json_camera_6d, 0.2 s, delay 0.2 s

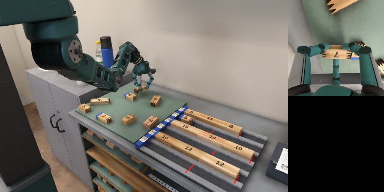R -10 -50 1215, 5 88 47, -95 18 -24, 44, tips 0 -30 151, 24 14 151, -29 17 152. Base. Camera 579, -5 -89 -46
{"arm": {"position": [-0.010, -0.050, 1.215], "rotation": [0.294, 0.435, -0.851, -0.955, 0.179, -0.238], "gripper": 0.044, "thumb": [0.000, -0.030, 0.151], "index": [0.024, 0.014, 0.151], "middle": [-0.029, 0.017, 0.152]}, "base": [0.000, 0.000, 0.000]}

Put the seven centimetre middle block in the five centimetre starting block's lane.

{"arm": {"position": [-0.011, -0.060, 1.210], "rotation": [0.294, 0.434, -0.852, -0.955, 0.178, -0.239], "gripper": 0.029, "thumb": [0.000, -0.026, 0.150], "index": [0.018, 0.010, 0.148], "middle": [-0.018, 0.010, 0.148]}, "base": [0.000, 0.000, 0.000]}
